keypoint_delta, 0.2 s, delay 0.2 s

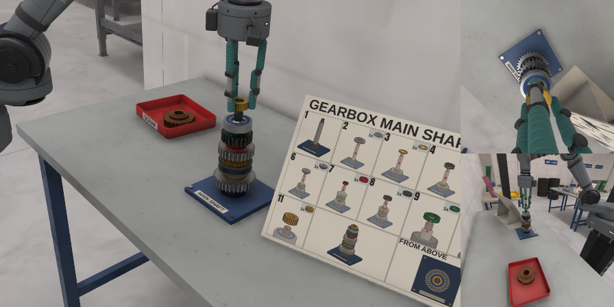R 39 378 888, 1 100 0, 60 0 80, 37. Camera 614, 3 49 87, 100 -5 0

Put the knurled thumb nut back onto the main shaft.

R500519500506500508495500493
